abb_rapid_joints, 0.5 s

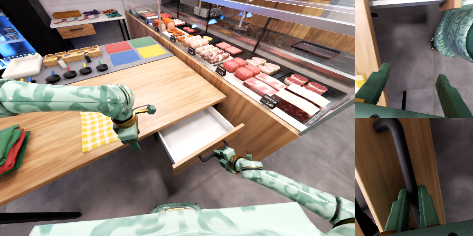R joints -1 53 -41 113 10 -34 -41, 382 -235 723, 63 31 -71, -63 -32 -71, 14. L joints 99 39 -103 123 113 -94 31, 382 138 933, -2 -1 -100, -99 -16 2, 66. Torso joints 322. Base. Head -4 52. Camera 149 -5 1351, 62 -4 -78, -7 -100 0
T_ROB_R: MoveAbsJ [-1.2,52.6,-41.4,112.7,10.5,-34.1,-40.7], vmax, fine, tool0;
T_ROB_R: g_MoveTo 13.8;
T_ROB_L: MoveAbsJ [98.7,39.1,-103.3,122.9,113.2,-94.2,31.4], vmax, fine, tool0;
T_ROB_L: g_MoveTo 66.3;
Set_torso [322.0];
Set_base [0.0,0.0,0.0];
Set_head [-4.1,51.6];

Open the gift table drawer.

T_ROB_R: MoveAbsJ [-4.9,54.4,-39.5,114.3,8.4,-33.2,-39.2], vmax, fine, tool0;
T_ROB_R: g_MoveTo 0.0;
T_ROB_L: MoveAbsJ [98.8,39.1,-103.3,123.1,113.2,-94.2,31.7], vmax, fine, tool0;
Set_base [0.1,0.1,0.0];
